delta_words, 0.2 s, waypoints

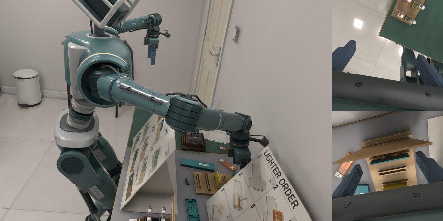R 344 627 785, 22 98 0, 2 0 -100, 99. L -38 427 1434, 0 100 0, 20 0 -98, 110. Base. Camera 708, 5 46 89, 99 -11 0

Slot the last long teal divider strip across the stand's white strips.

R down 2 tipaway 0 L right 0
